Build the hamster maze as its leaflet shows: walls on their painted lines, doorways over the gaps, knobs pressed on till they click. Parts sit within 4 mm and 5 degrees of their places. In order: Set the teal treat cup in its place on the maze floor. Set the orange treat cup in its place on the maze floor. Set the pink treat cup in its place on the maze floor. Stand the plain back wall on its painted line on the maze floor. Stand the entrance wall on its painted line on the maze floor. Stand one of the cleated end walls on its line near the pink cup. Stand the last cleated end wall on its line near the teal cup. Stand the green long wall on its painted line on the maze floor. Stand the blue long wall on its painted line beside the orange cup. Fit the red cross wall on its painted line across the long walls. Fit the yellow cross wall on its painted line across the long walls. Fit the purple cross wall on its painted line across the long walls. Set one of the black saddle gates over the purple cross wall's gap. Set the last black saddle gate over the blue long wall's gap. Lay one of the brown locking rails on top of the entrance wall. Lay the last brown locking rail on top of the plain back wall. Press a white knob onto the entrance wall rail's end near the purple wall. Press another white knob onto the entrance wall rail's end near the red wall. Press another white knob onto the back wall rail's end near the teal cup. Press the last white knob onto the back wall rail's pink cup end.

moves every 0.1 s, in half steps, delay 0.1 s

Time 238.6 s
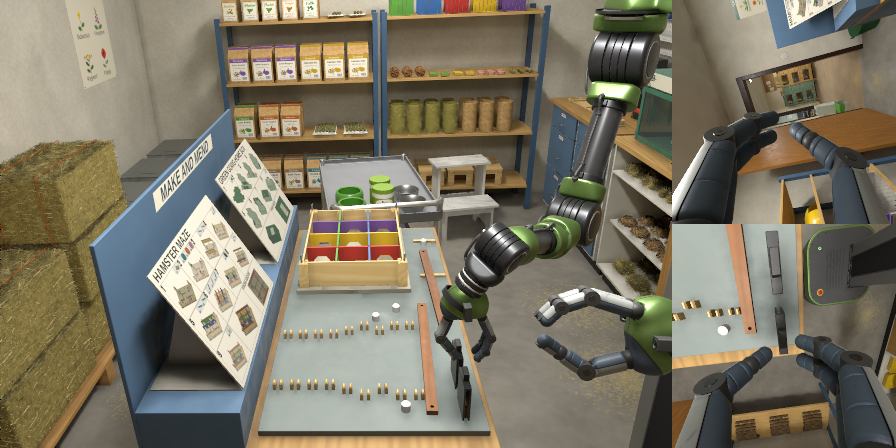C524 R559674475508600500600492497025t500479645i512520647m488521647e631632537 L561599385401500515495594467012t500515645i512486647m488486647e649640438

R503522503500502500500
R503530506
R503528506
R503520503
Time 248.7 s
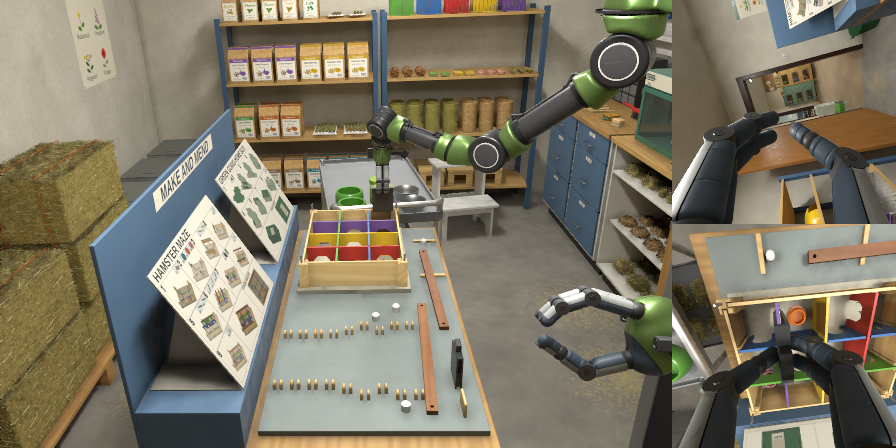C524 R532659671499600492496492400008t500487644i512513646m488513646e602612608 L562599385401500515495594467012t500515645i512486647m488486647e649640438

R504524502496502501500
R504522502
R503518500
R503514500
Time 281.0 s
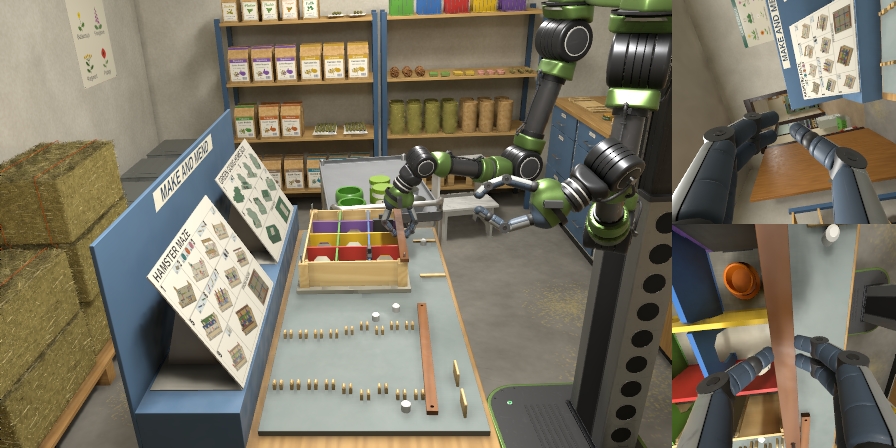C524 R543683637506600502600494497018t500482645i512517646m488517646e639639662 L565599487401500515495594467012t500515645i512486647m488486647e653640540

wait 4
Rt500510496i500490496m500490497
R503498503t500499500i500499500m500499500
Rt500498500i500501500m500501500
Rt500498500i500503500m500503500
Rt500497500i500504500m500504500
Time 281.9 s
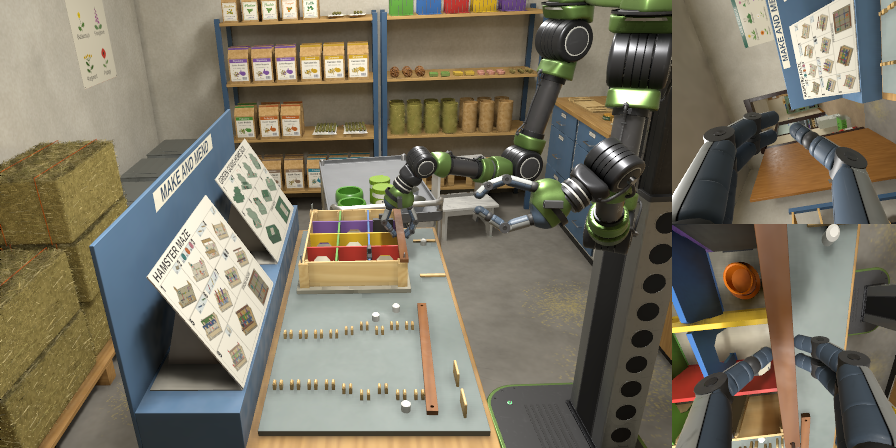C524 R543683638506600502600495497022t500479645i512519646m488519646e639639662 L566599487401500515495594467012t500515645i512486647m488486647e653640540

hold
Rm500503500
R501496501i500502500
R501486501t500499500
R503472500t500499500m500501500
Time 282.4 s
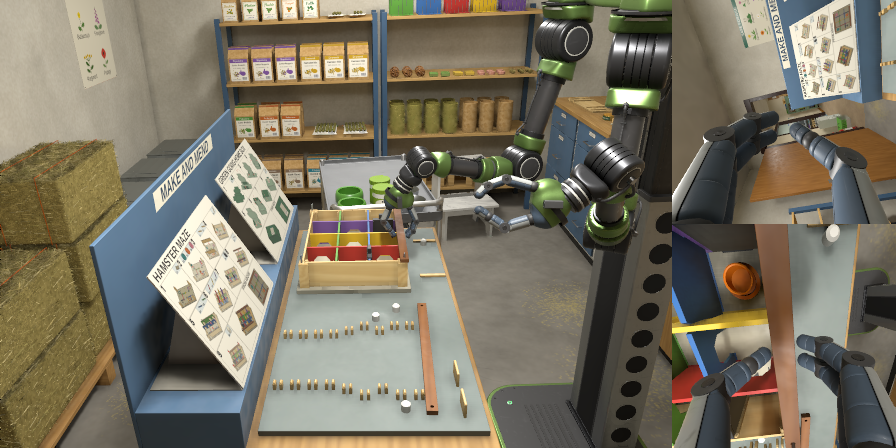C524 R543683638506600502600494497028t500477645i512522647m488522646e639639662 L565599487401500515495594467012t500515645i512486647m488486647e653640540

R503452494
R505438485
R508444462t500499500
R510462435500502500500
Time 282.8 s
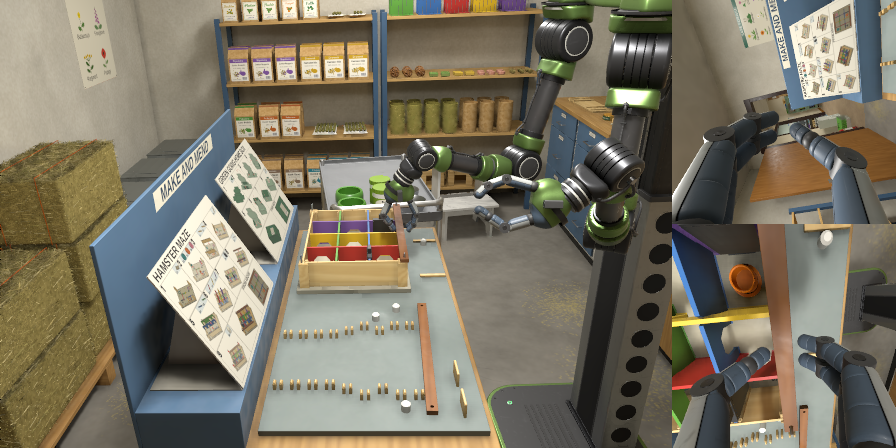C524 R543676636505600502600495497030t500476645i512523647m488523647e638639662 L565599487401500515495594467012t500515645i512486647m488486647e653640540

R514480401499504501500
R518492376
R521496362497504503500
R521498356497504503500
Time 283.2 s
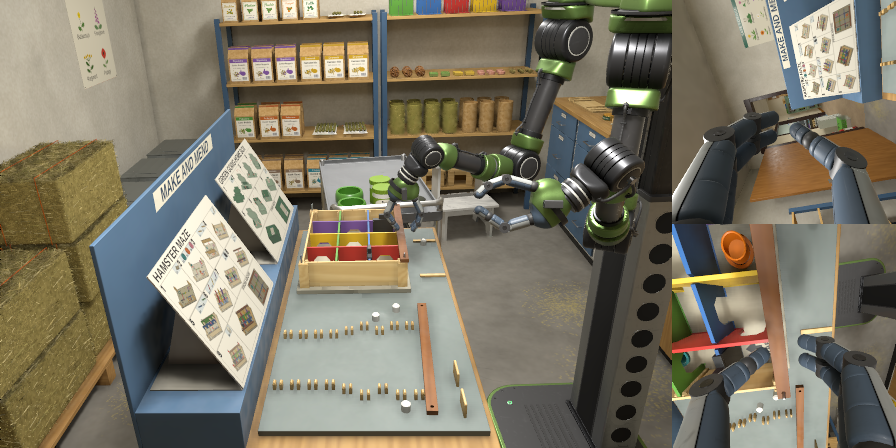C524 R545671621505600502600495495031t500475645i512523647m488523647e635637656 L565599487401500515495594467012t500515645i512486647m488486647e653640540

R521502368497504503500
R518506384
R514512416499502501500
R509516445
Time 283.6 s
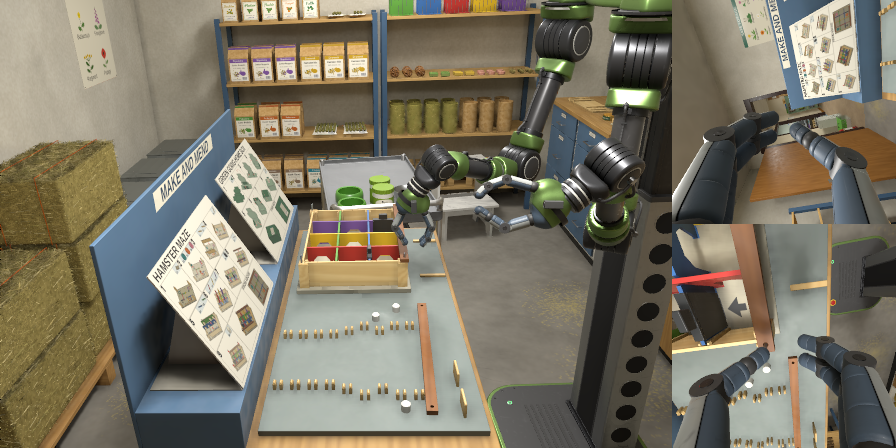C524 R549672597504600501600496493031t500475645i512523647m488523647e632634646 L565599487401500515495594467012t500515645i512486647m488486647e653640540

R506514475
R503506492499500501500
hold
hold
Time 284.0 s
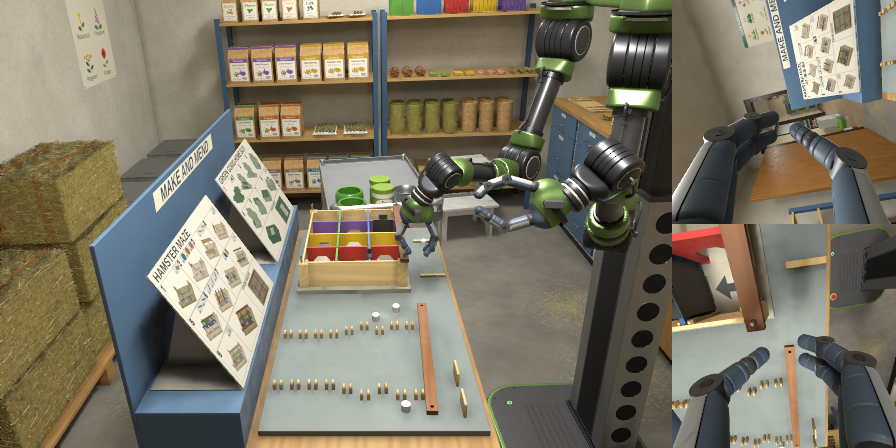C524 R550674589503600500600497493031t500475645i512523647m488523647e631633643 L565599487401500515495594467012t500515645i512486647m488486647e653640540

hold
hold
B500505500
B501514500
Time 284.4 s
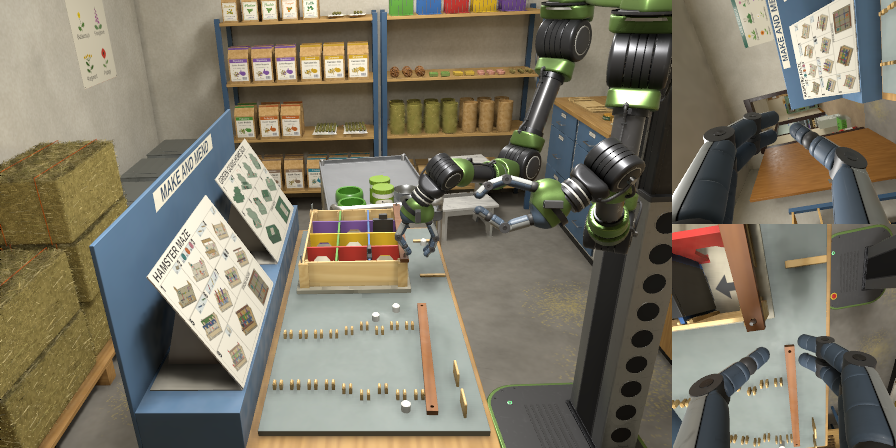C524 R550674589503600500600497493031t500475645i512523647m488523647e631633643 L566599487401500515495594467012t500515645i512486647m488486647e653640540

B501524500
B501534500
B502542500
B502549500
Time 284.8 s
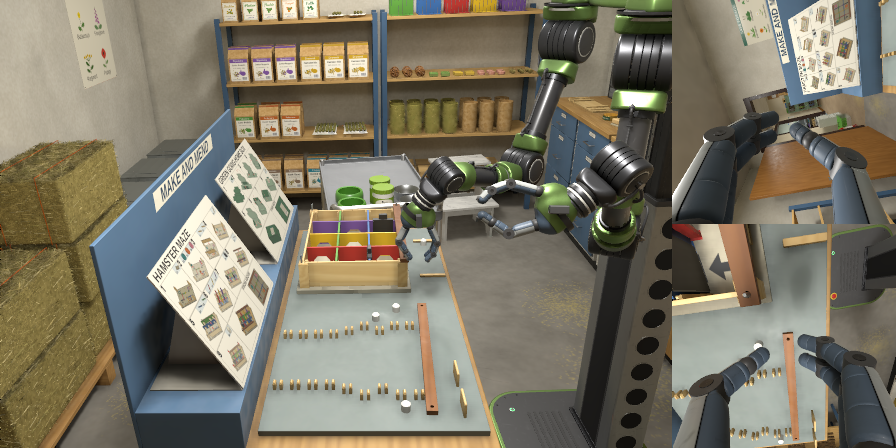C524 R550674579503600500600497493031t500475645i512523647m488523647e631633634 L565599477401501515495594467012t500515645i512486647m488486647e653640531

B502553500
B502556500
B503556500
B503556500
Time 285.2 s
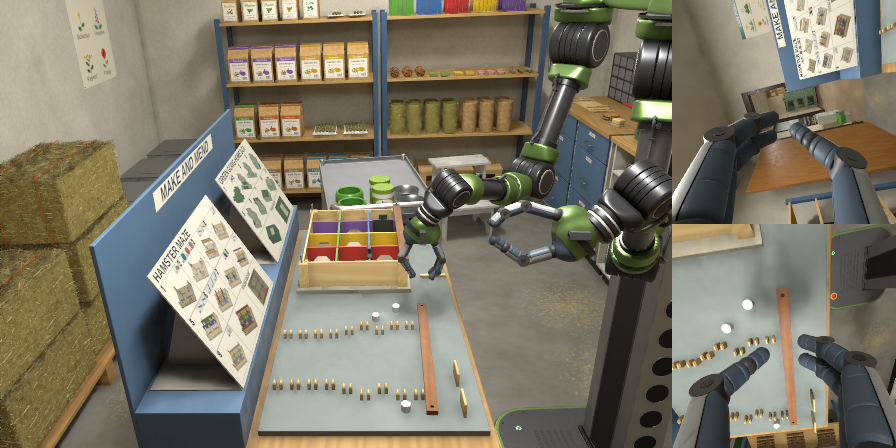C524 R549674551503600500600497493031t500475645i512523647m488523647e630633605 L564599449401500515495594467012t500515645i512486647m488486647e652640502

B502553500
B502549500
B502543500
B502536500
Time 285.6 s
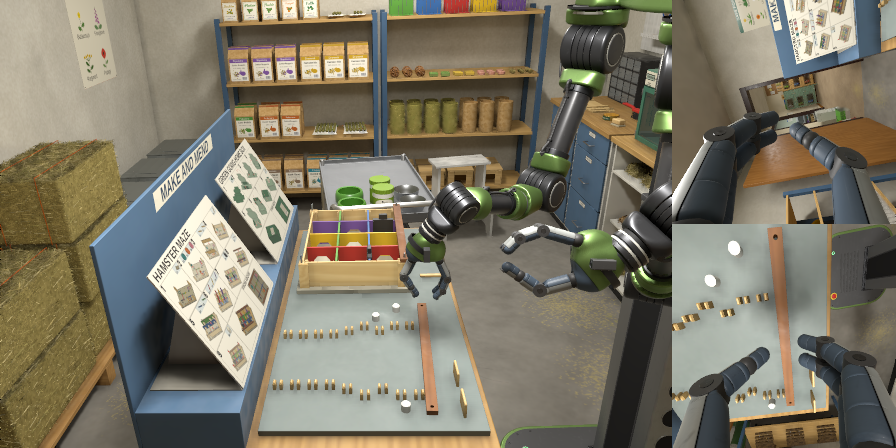C524 R548674532503600500600497493031t500475645i512523647m488523647e629633589 L563599429401500515495594467012t500515645i512486647m488486647e651640486

B501527500
B500518500
hold
hold
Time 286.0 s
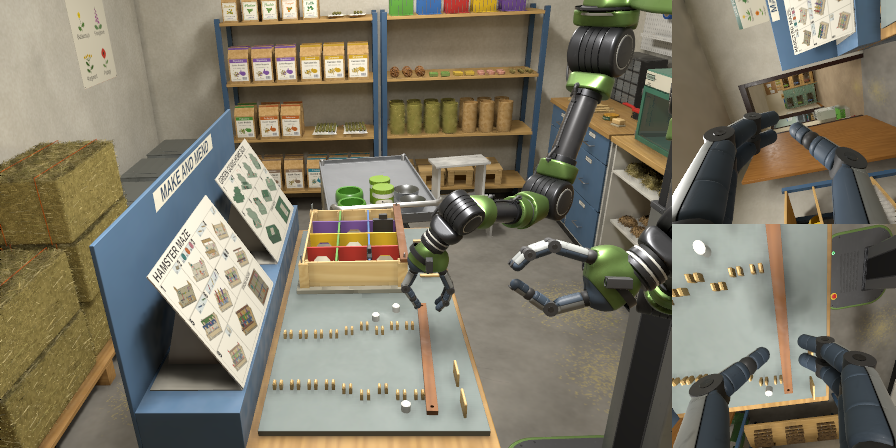C524 R547675522503600500600497493031t500475645i512523647m488523647e629633576 L563599419401500515495594467012t500515645i512486647m488486647e651640473

hold
hold
hold
hold
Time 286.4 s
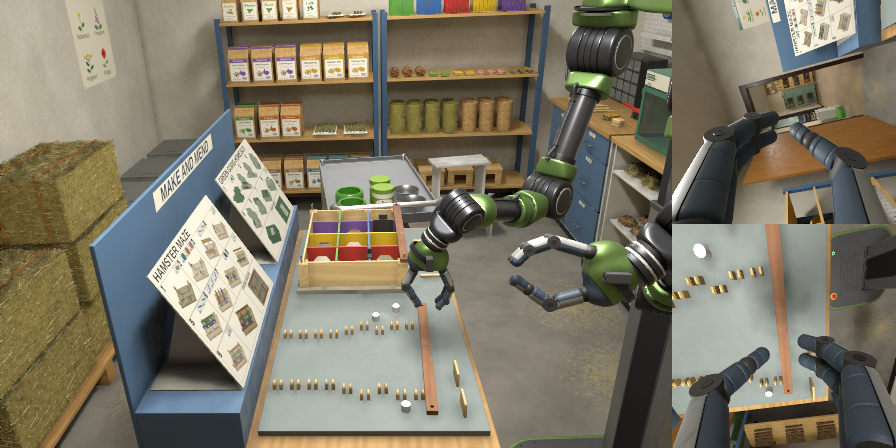C524 R548674523503600500600497493031t500475645i512523647m488523647e629633576 L563599421401500515495594467012t500515645i512486647m488486647e651640473

hold
hold
hold
hold
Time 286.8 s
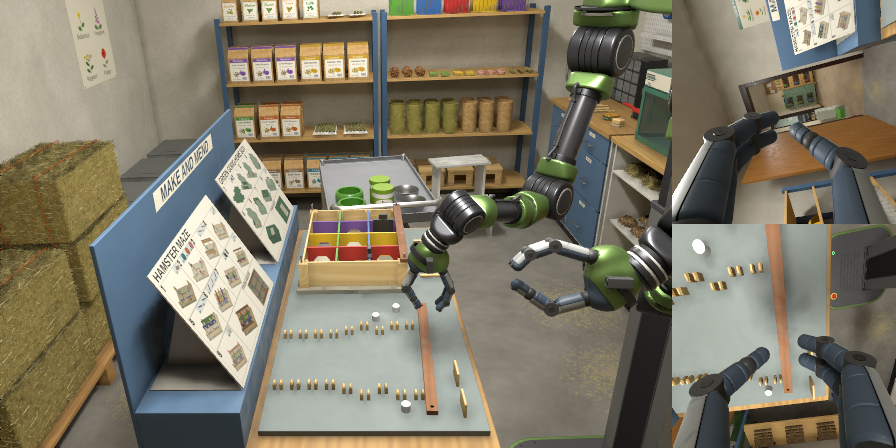C524 R548674522503600500600497493031t500475645i512523647m488523647e629633576 L563599419401500515495594467012t500515645i512486647m488486647e651640473

hold
hold
R503510500
R501524501
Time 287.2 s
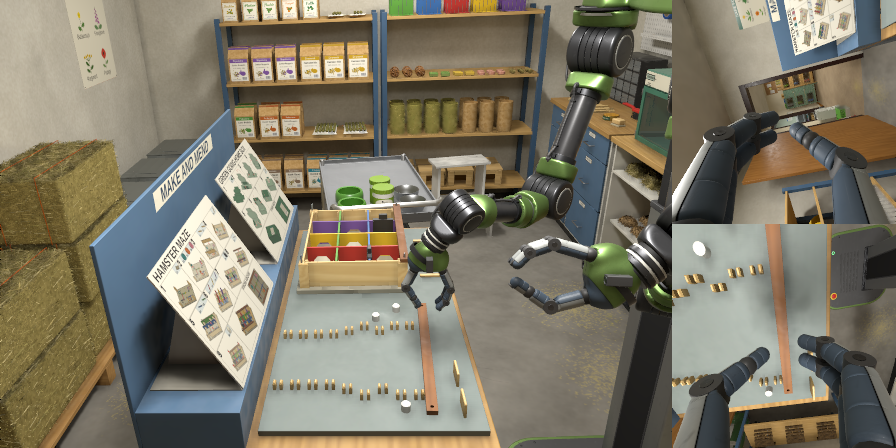C524 R548675522503600500600497493031t500475645i512523647m488523647e629633576 L563599420401500515495594467012t500515645i512486647m488486647e651640473

R503550503
R501572504
R501590504
R501590504499502501500
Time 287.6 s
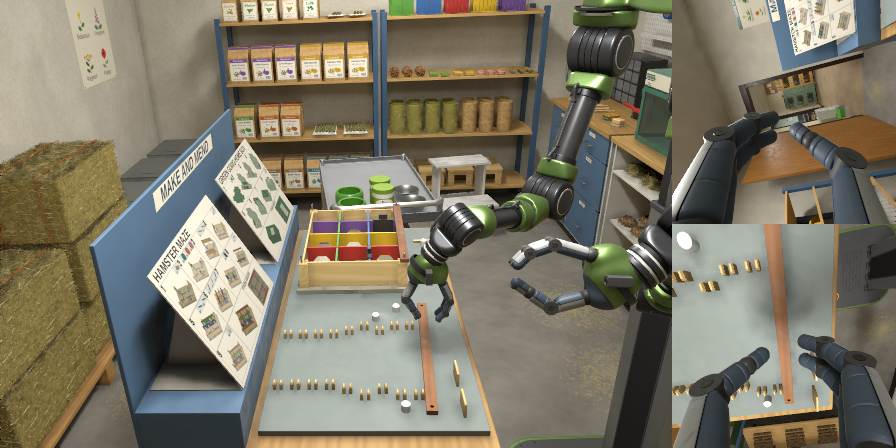C524 R548684522503600500600497493031t500475645i512523647m488523647e630633576 L563599420401500515495594467012t500515645i512486647m488486647e651640473

R501570504
R503546503
R501524501
hold
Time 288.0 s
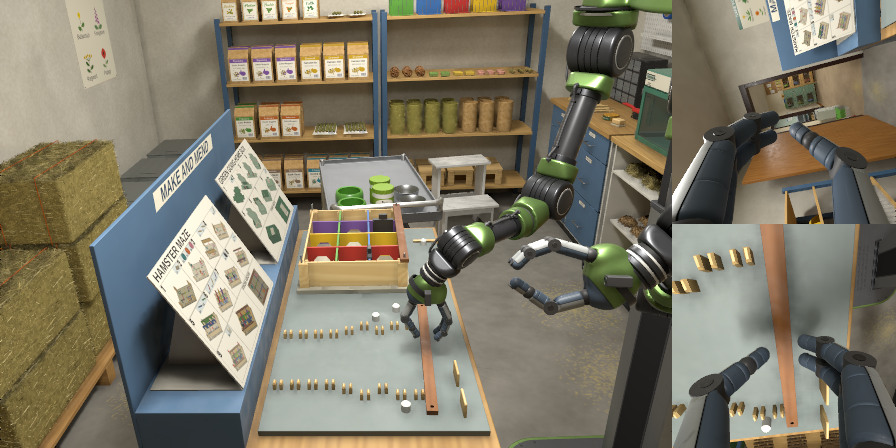C524 R547697523503600500600497492031t500475645i512523647m488523647e630633577 L563599420401500515495594467012t500515645i512486647m488486647e651640473

R501502501
hold
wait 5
R503508503
R503518503
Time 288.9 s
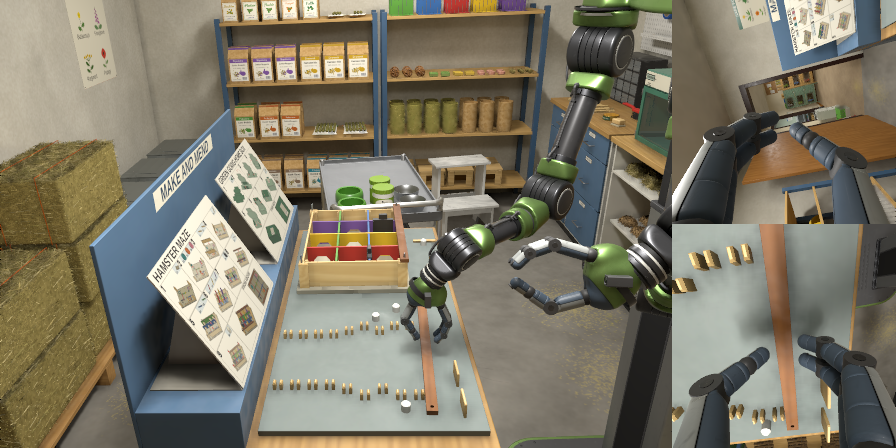C524 R547697523502600500600498492031t500475645i512523647m488523647e630633577 L563599420401500515495594467012t500515645i512486647m488486647e651640473

R503534503
R501542501
R501542501
R501532501
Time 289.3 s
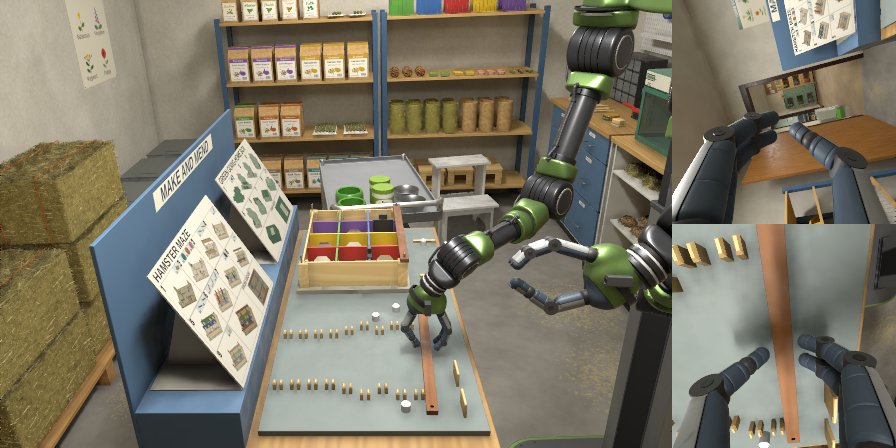C524 R547703523503600500600497492031t500475645i512523647m488523647e629633576 L563599420401500515495594467012t500515645i512486647m488486647e651640473

R501518501500500500500
hold
hold
Rt500500501
hold
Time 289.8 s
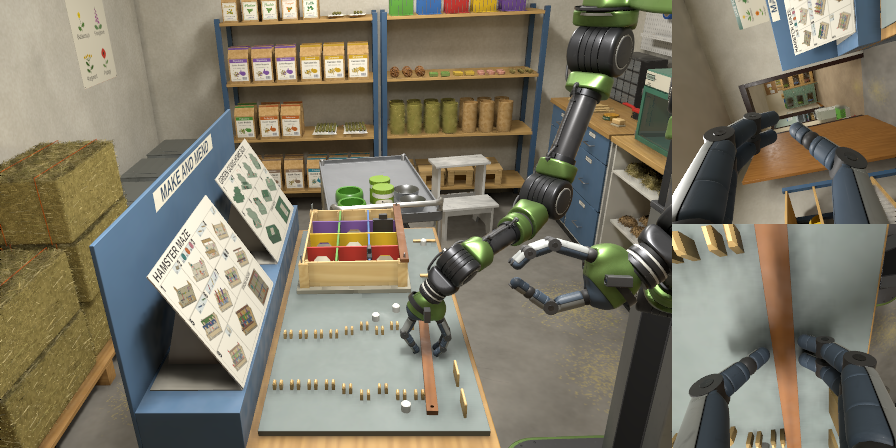C524 R547707523503600500600497492030t500476645i512523647m488523647e629633576 L563599420401500515495594467012t500515645i512486647m488486647e651640473

Rt500503501i500496500m500496500
Rt500505500i500495500m500495500
Rt500506500
Rt500506499i500495500m500495500
Rt500506500i500495500m500495500
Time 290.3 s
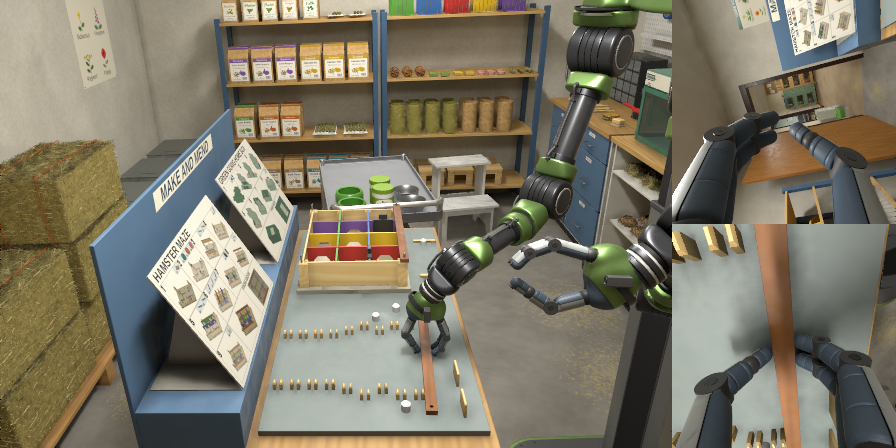C524 R547706523502600500600498492022t500480646i512519647m488519647e629633576 L563599420401500515495594467012t500515645i512486647m488486647e651640473

Rt500502500i500499500m500499500
Rt500510497i500494498m500494498
Rt500518492i500487495m500487495
Rt500524488i500482493m500482493
Ri500483493m500483493
R503500503i500481493m500481493
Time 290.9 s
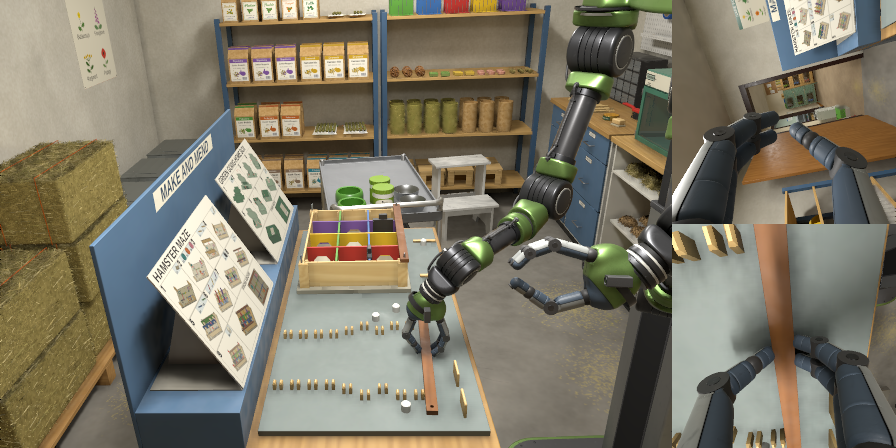C524 R547707523503600500600497492018t500483645i512518647m488518647e629633576 L563599420401500515495594467012t500515645i512486647m488486647e651640473

Rt500521490i500481492m500481492
hold
hold
R501486501
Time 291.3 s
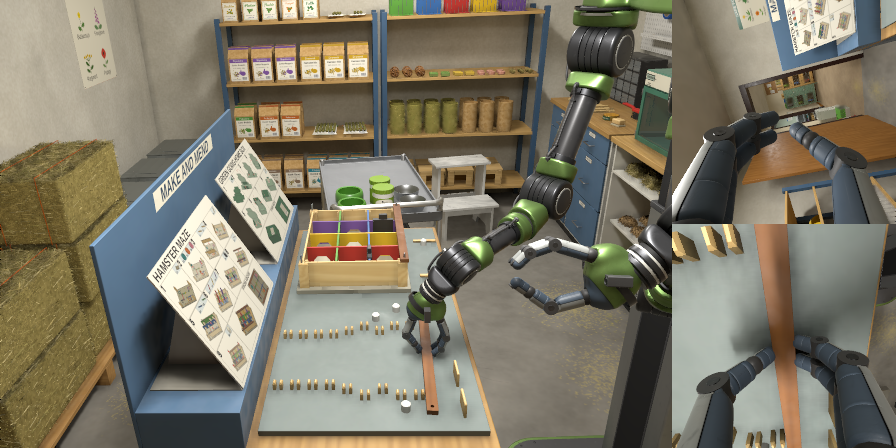C524 R547707523503600500600497492018t500483644i512518646m488518646e629633576 L563599420401500515495594467012t500515645i512486647m488486647e651640473

R501466501
R499432501
R494406505
R474384516500498500500
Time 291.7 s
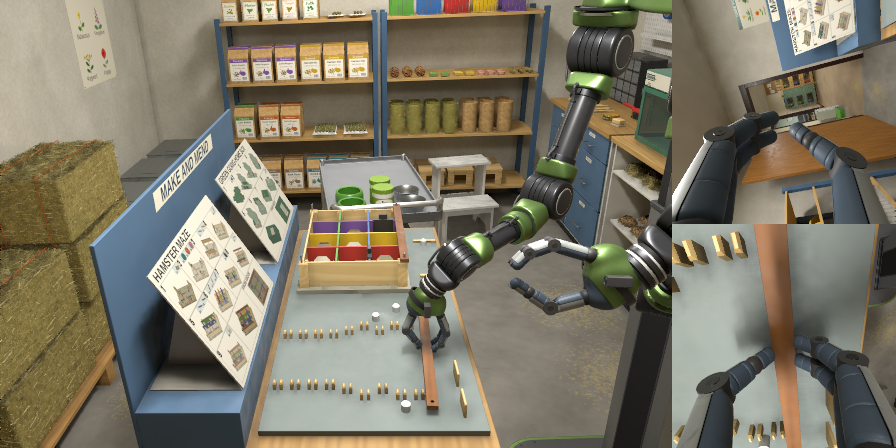C524 R547702523503600500600497492018t500482644i512517646m488517646e629633576 L563599420401500515495594467012t500515645i512486647m488486647e651640473

R450378528
R412388547500496500500
R385408562
R368440573500496500500
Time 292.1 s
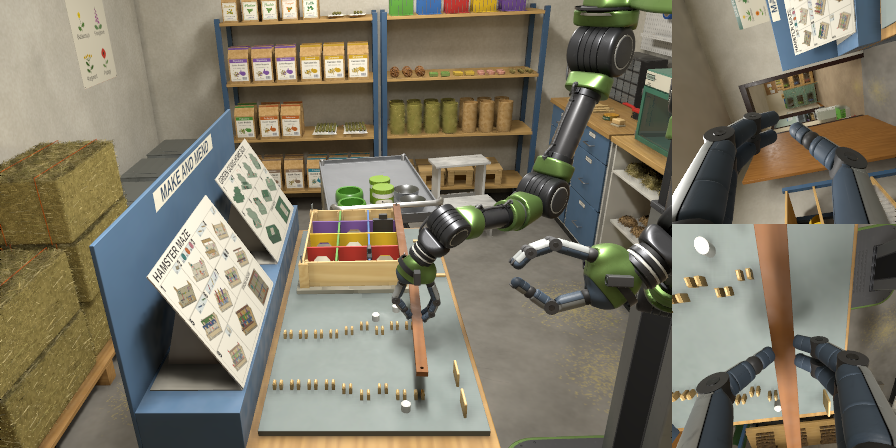C524 R539682527503600500600497493018t500482644i512517646m488517646e625631576 L563599420401500515495594467012t500515645i512486647m488486647e651640473

R362466575500496500500
R368486573500496500500
R383492566501496501500
R412496550
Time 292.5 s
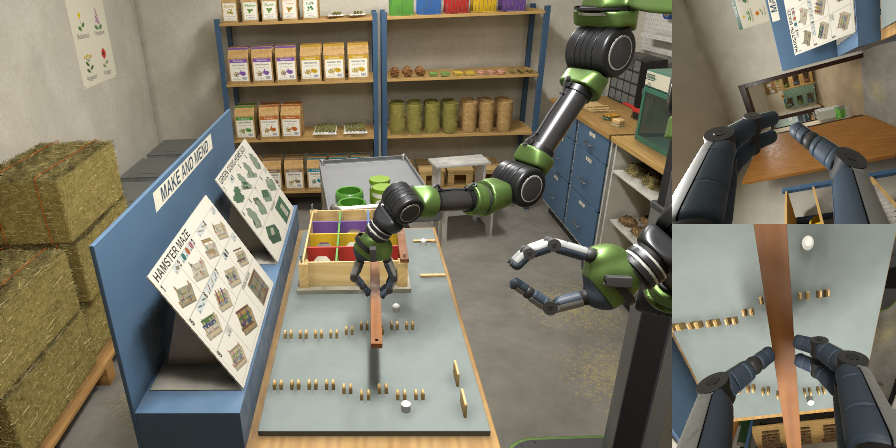C524 R515674539504600500600496496018t500482644i512517646m488517646e608622577 L563599420401500515495594467012t500515645i512486647m488486647e651640473

R444498534500498503500
R473498518
hold
hold
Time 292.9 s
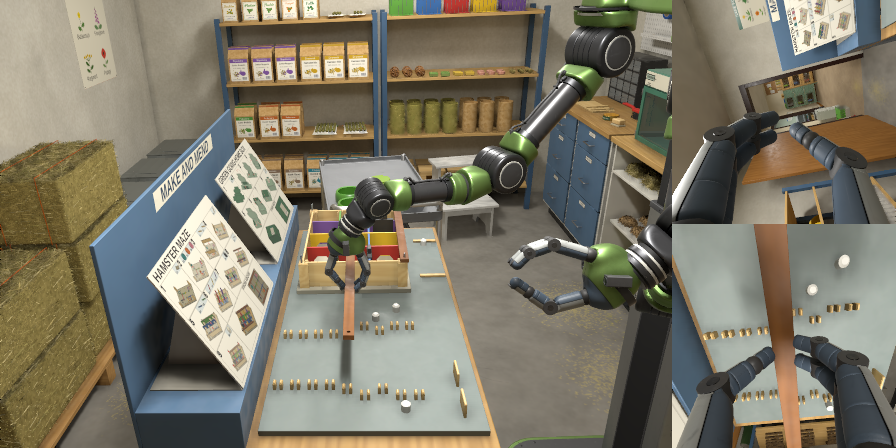C524 R502674546503600500600497497018t500482644i512517646m488517646e598614578 L563599420401500515495594467012t500515645i512486647m488486647e651640473

hold
hold
hold
B501496500
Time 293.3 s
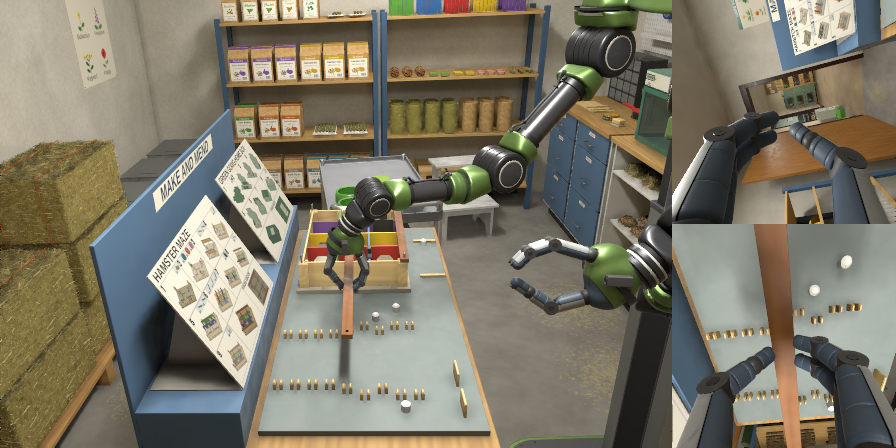C524 R502674546503600500600497497018t500482644i512517646m488517646e598614578 L563599420401500515495594467012t500515645i512486647m488486647e651640473

B504487500
B507477500
B510469500
Rt500521491m500481492 B512461500
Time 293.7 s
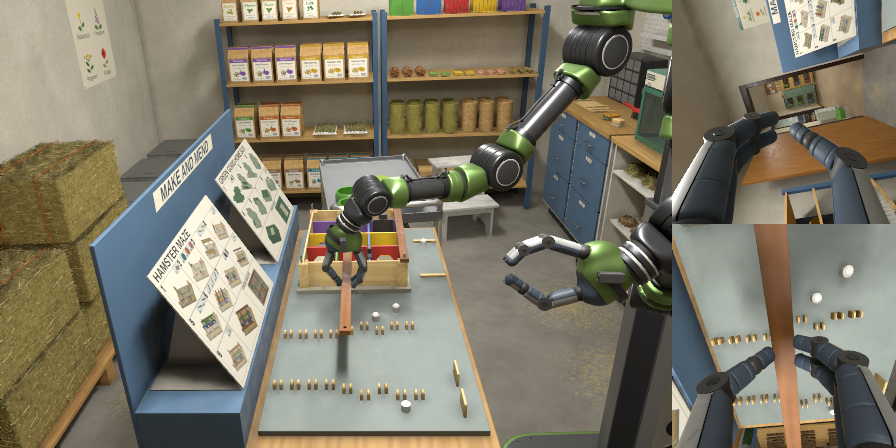C524 R499674553502600501600498497018t500482644i512517646m488517646e596614586 L561599427401500515495594467012t500515645i512486647m488486647e648640481

B514453500
B516446500
B518442500
B519438500
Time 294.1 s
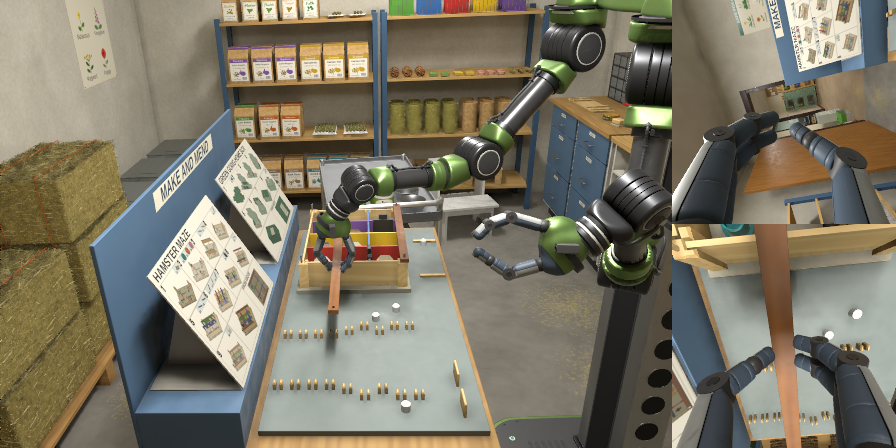C524 R493674573503600500600497497018t500482645i512517646m488517646e591614602 L555599447401500515495594467012t500515645i512486647m488486647e644640497

B520435499
B520434499
B520434500
B520435500
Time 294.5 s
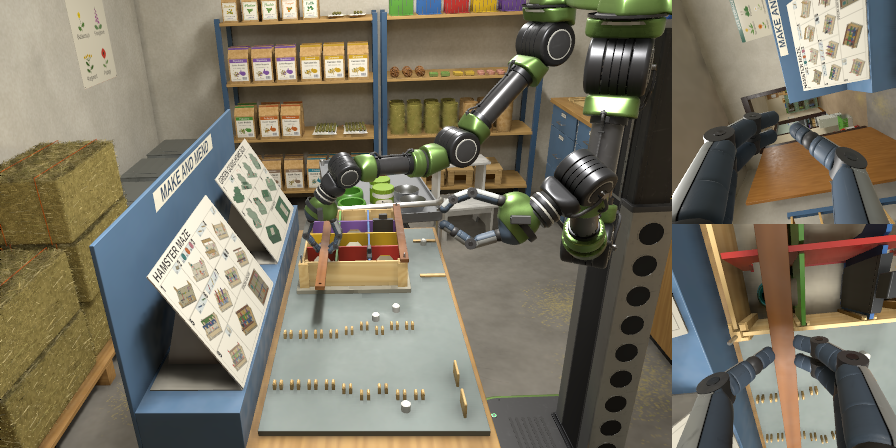C524 R484674601503600500600497497018t500482645i512517646m488517646e582614629 L546599475401500515495594467012t500515645i512486647m488486647e635640525

B520437500
B518441500
B516446500
B515452500
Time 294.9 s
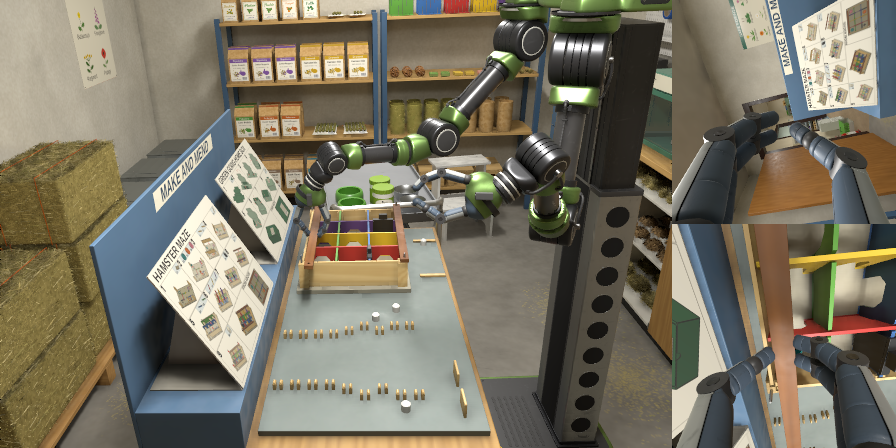C524 R475674631503600500600497497018t500482645i512517646m488517646e572614662 L536599505401501515495594467012t500515645i512486647m488486647e625640557

B513459500
B510467500
B507476500
R504496496500500500500 B505485500
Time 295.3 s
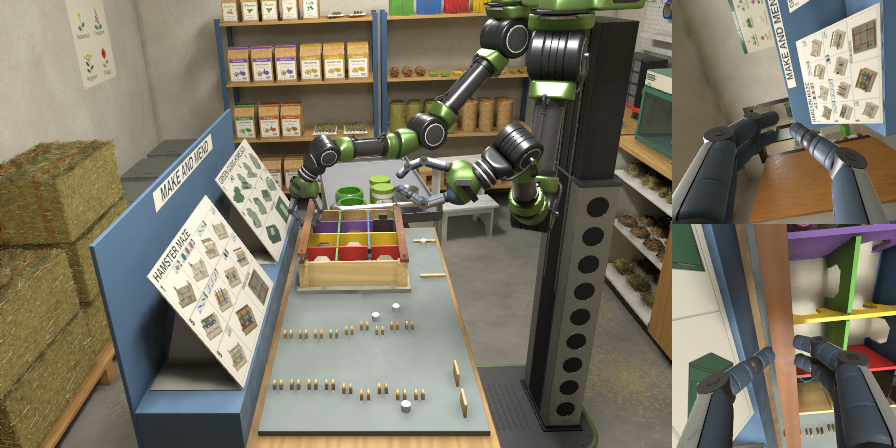C524 R470674646503600500600497497018t500482645i512517646m488517646e568614677 L532599520401501515495594467012t500515645i512486647m488486647e620640572

hold
hold
hold
hold
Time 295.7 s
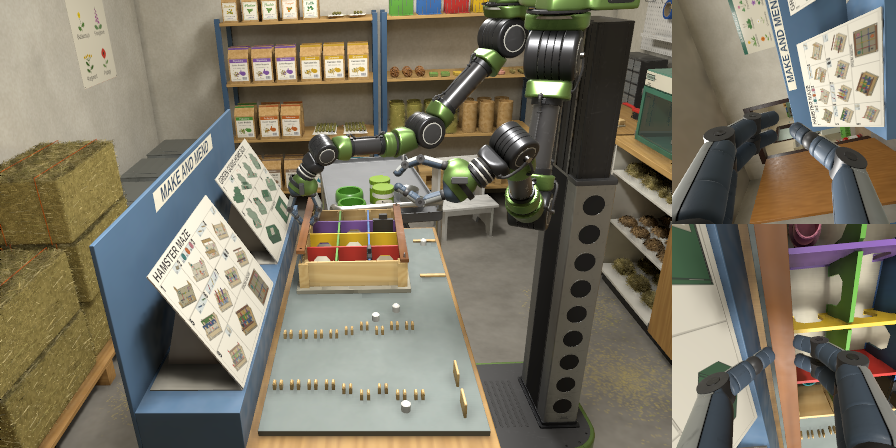C524 R470674646503600500600497497018t500482645i512517646m488517646e567614678 L532599520401500515495594467012t500515645i512486647m488486647e619640574

hold
hold
hold
hold
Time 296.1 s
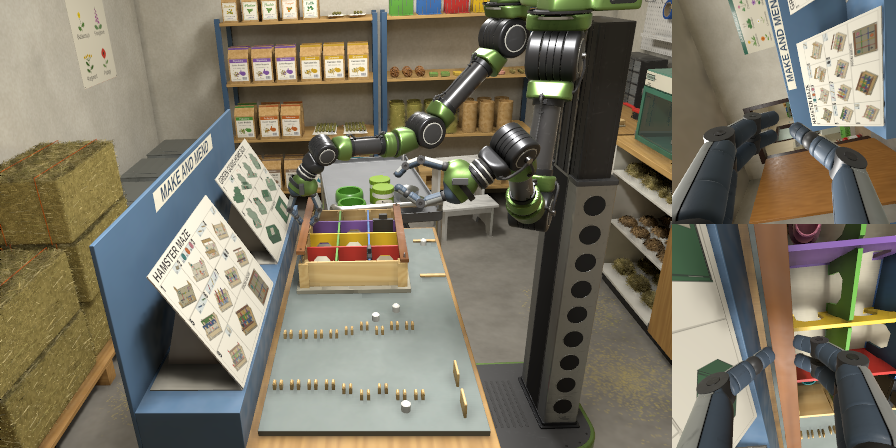C524 R470674647503600500600497497018t500482645i512517646m488517646e567614678 L531599521401500515495594467012t500515645i512486647m488486647e619640574

Rt500520492i500481492
hold
hold
hold
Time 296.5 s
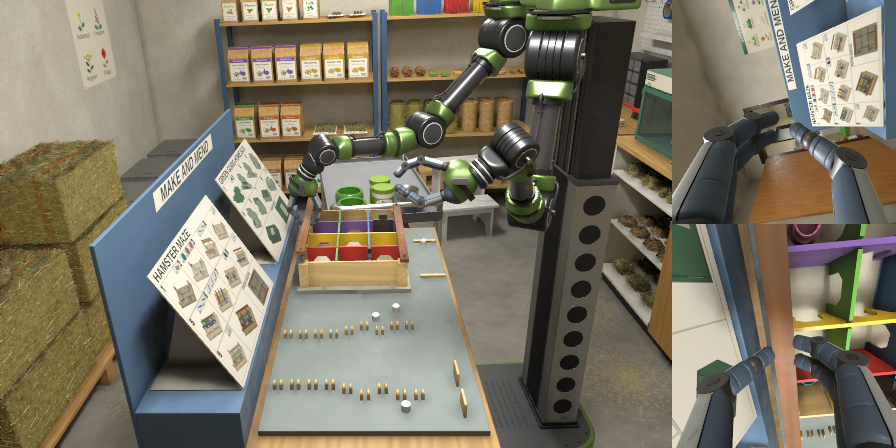C524 R470674646503600500600497497018t500482645i512517646m488517646e567614678 L532599520401500515495594467012t500515645i512486647m488486647e619640574

R503484503
R503472506
R503460509
R502460514
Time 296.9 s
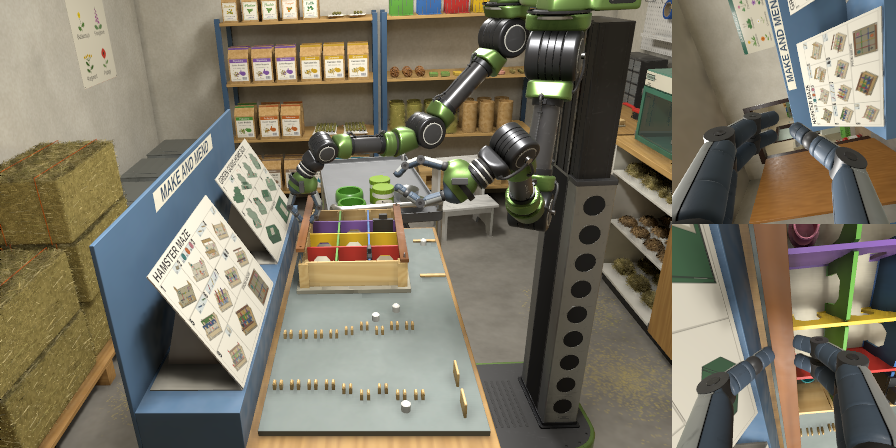C524 R470671647503600500600497497018t500482645i512517646m488517646e567614679 L531599521401500515495594467012t500515645i512486647m488486647e619640574

R502488514
R502520514
R504538510
R503532506
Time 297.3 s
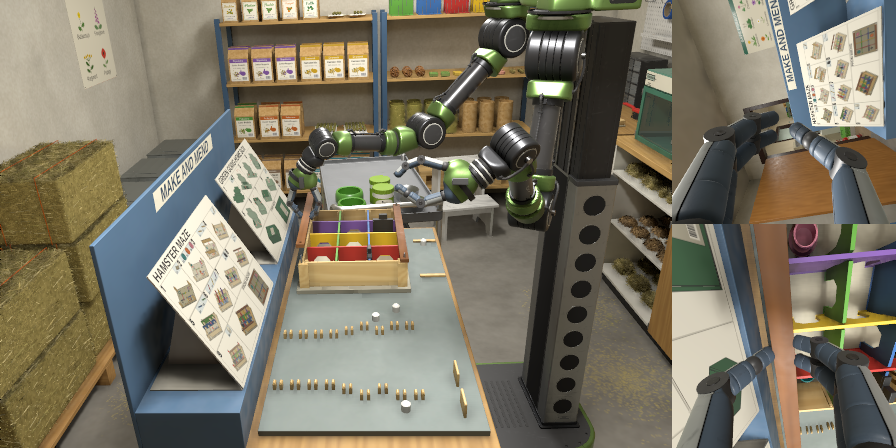C524 R470671649503600500600497497018t500482645i512517646m488517646e567614680 L532599521401500515495594467012t500515645i512486647m488486647e619640574

R503520503
hold
R503502503
hold
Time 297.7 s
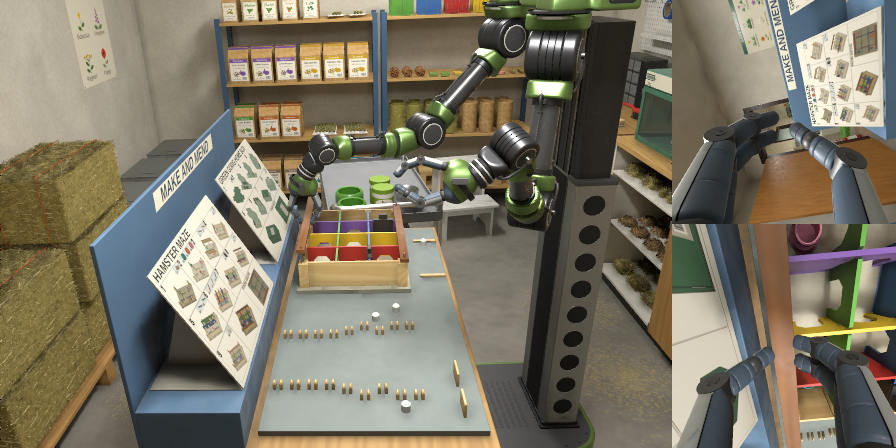C524 R470674649503600500600497497018t500482645i512517646m488517646e567615680 L531599521401500515495594467012t500515645i512486647m488486647e619640574

hold
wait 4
R503502500499500499500
R501506499
R500508500500500497500
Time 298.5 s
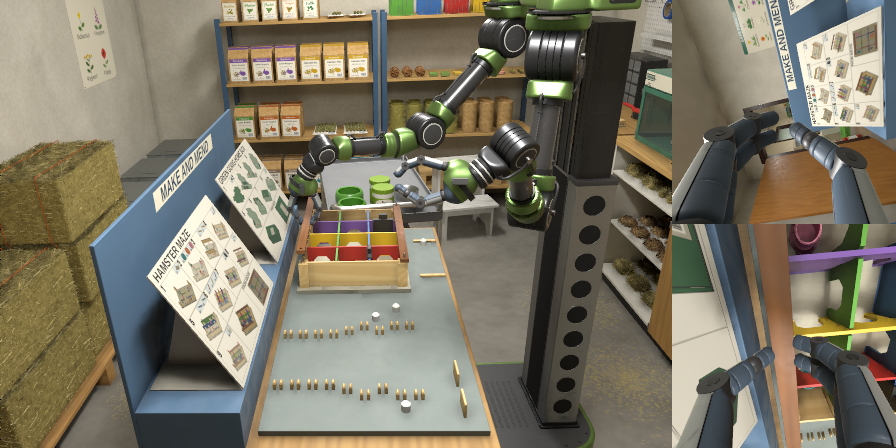C524 R470675649503600500600497497018t500482645i512517646m488517646e567614680 L532599521401500515495594467012t500515645i512486647m488486647e619640574

R501508501
R501510501
R504512502
R504512502
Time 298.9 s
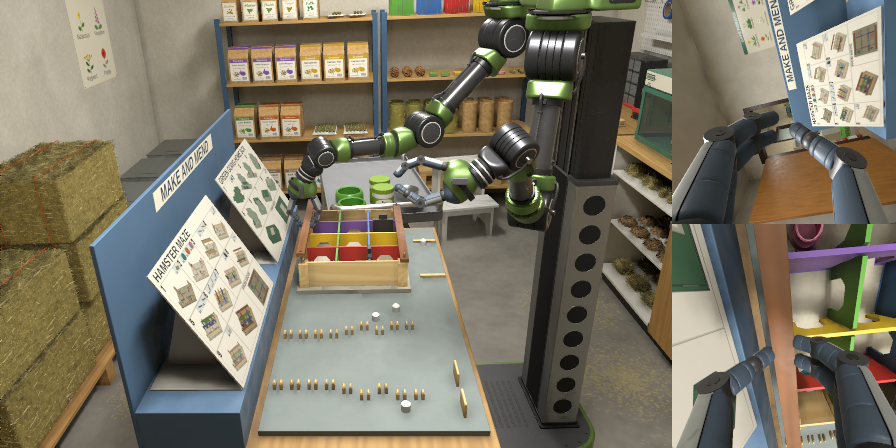C524 R470677649505600500600496497018t500482645i512517646m488517646e566613679 L531599521401500515495594467012t500515645i512486647m488486647e619640574

R503510503
R503512503
R503510503
R503506503
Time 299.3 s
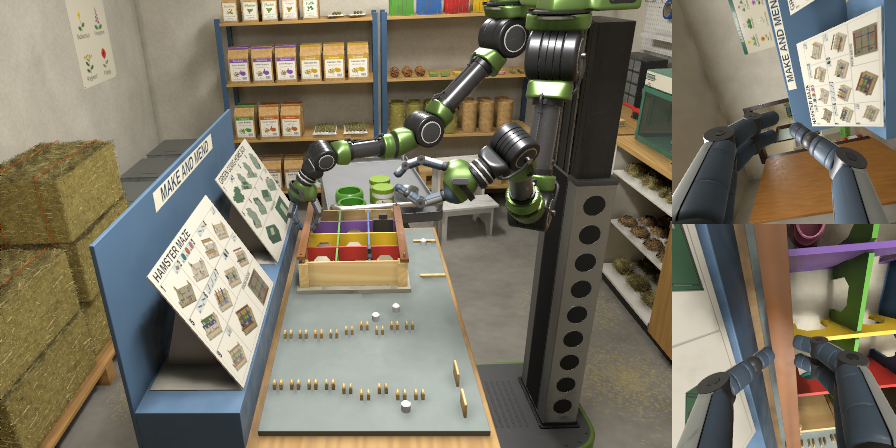C524 R470680649504600500600496497018t500482645i512517646m488517646e566613679 L532599521401500515495594467012t500515645i512486647m488486647e619640574

R503502503
hold
hold
hold
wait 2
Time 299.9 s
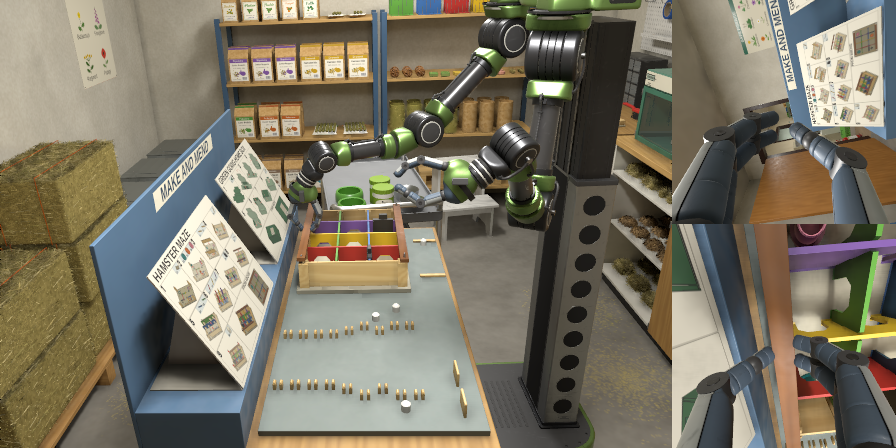C524 R470680649504600500600496497018t500482645i512517646m488517646e566613679 L531599521401500515495594467012t500515645i512486647m488486647e619640574

R503502500499500501500
R503508500
R503512500
R504512502
hold
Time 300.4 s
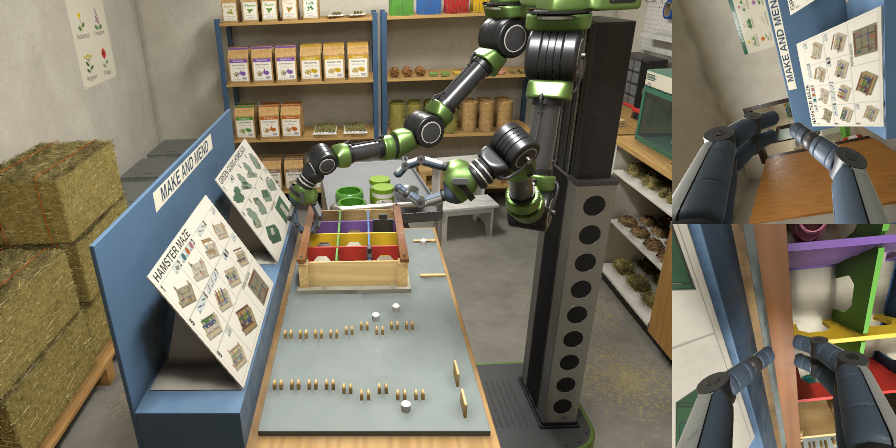C524 R470682649504600500600496497018t500482645i512517646m488517646e566613679 L531599521401500515495594467012t500515645i512486647m488486647e619640574

R503502503
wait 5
Rt500510496i500490496m500490496
Rt500501500i500499500m500499500
Rt500499500i500501500m500501500
Rt500498500i500503500m500503500
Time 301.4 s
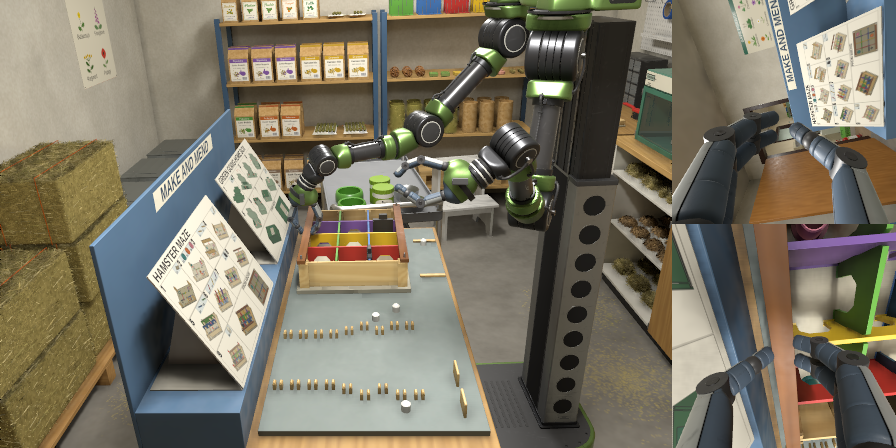C524 R470683649504600500600496497020t500481645i512518646m488518646e566613679 L532599521401500515495594467012t500515645i512486647m488486647e619640574

Rt500497500i500504500m500504500
Rt500497500
hold
Rt500498500i500502500m500502500
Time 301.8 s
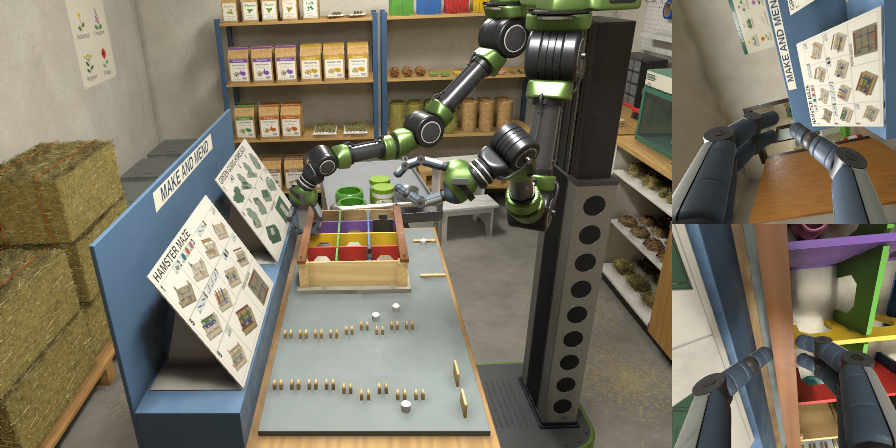C524 R470683649504600500600496497027t500477645i512522646m488522646e566613679 L531599521401500515495594467012t500515645i512486647m488486647e619640574

hold
hold
Rt500499500
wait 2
R503482503
R504466502
R511446503
